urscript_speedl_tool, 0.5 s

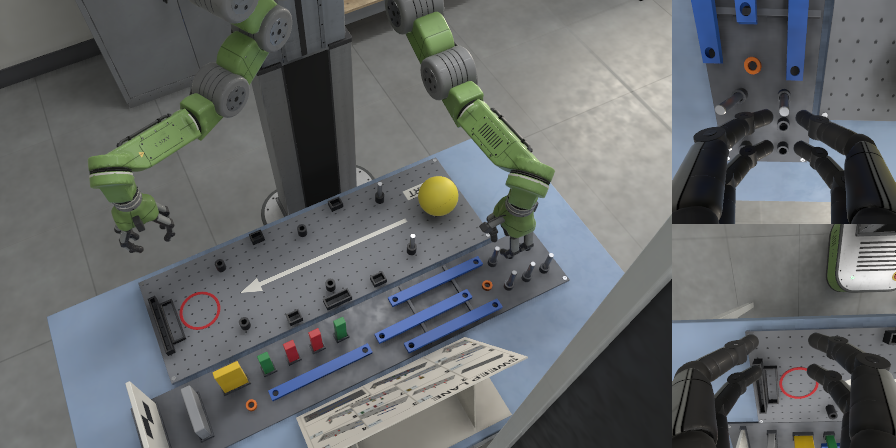R -487 1185 701, 0 100 0, 91 0 42, 49, tips 18 -32 147, 18 32 147, -18 32 147, -18 -32 147. L 330 1237 694, 0 100 0, -43 0 90, 21, tips 18 19 146, 18 -19 146, -18 -19 147, -18 19 147. Base. Camera 1325, -4 85 52, 100 5 0

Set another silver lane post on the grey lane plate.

speedl(in_tool([0.000, 0.000, 0.000, 0.00, 0.00, 0.00]), a=5) # right
rq_move(155) # right
set_thumb([0.000, 0.000, 0.000]) # right
set_index([0.000, 0.000, 0.000]) # right
set_middle([0.000, 0.000, 0.000]) # right
set_ring([0.000, 0.000, 0.000]) # right
speedl(in_tool([0.002, -0.001, 0.050, 0.00, 0.00, 0.00]), a=5) # left
rq_move(212) # left
set_thumb([0.000, 0.000, 0.000]) # left
set_index([0.000, 0.000, 0.000]) # left
set_middle([0.000, 0.000, 0.000]) # left
set_ring([0.000, 0.000, 0.000]) # left
set_base([0.000, 0.000, 0.000])
